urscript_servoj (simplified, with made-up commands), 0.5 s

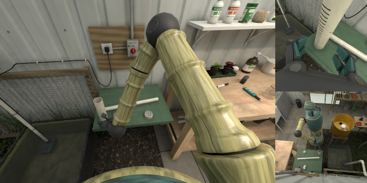R joints 117 -4 35 128 12 62 -33, 612 136 841, 72 39 -58, 47 -88 0, 90. Torso joints 639. Base. Head -9 41. Camera 134 -13 1495, 74 -11 -66, -15 -99 0
servoj([2.0471, -0.0732, 0.6063, 2.2286, 0.2102, 1.0901, -0.5817])
rq_move(50)
set_torso([0.639])
set_base([0.000, 0.000, 0.0000])
set_head([-0.1499, 0.7205])

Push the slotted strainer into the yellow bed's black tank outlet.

servoj([2.0352, -0.0777, 0.6010, 2.2216, 0.2057, 1.0939, -0.5795])
set_base([0.000, 0.000, 0.0004])
set_head([-0.1484, 0.7208])
